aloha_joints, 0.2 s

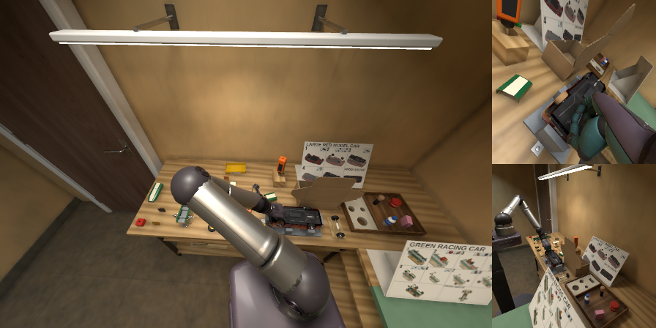R joints -48 69 -40 121 -165 -13 -83, 386 -63 98, -1 0 -100, 5 -100 0, 0, tips 18 39 105, 19 53 109, 6 44 65, -10 42 58, -22 41 52. Torso joints 861. Base. Camera 20 143 926, 67 -10 -73, -15 -99 0
[-0.835, 1.198, -0.705, 2.111, -2.884, -0.233, -1.440, 0.00, 0.018, 0.039, 0.105, 0.019, 0.053, 0.109, 0.006, 0.044, 0.065, -0.010, 0.042, 0.058, -0.022, 0.041, 0.052, 0.861, 0.000, 0.000, 0.000]

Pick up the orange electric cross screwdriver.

[-0.838, 1.218, -0.732, 2.050, -2.791, -0.388, -1.402, 0.00, 0.018, 0.040, 0.104, 0.020, 0.049, 0.106, 0.006, 0.044, 0.065, -0.011, 0.042, 0.057, -0.021, 0.041, 0.052, 0.861, 0.000, 0.000, 0.000]
